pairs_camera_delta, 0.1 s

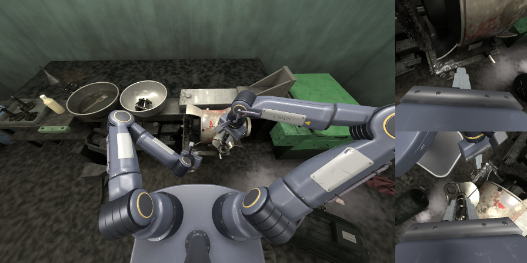R 131 33 619, -10 56 82, -66 -66 37, 23. L -9 134 786, 28 -9 96, 91 35 -23, 0. Base. Head 0 56. Camera 849, 0 -56 -83

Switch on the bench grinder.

R: position x=+31 y=-7 z=-2 rotation rx=+0.4 ry=+6.0 rz=+8.0 grip=-23 | L: position x=+56 y=+4 z=+13 rotation rx=-0.1 ry=+0.1 rz=-0.1 | base forward=+0 left=+0 turn_left=+0.0
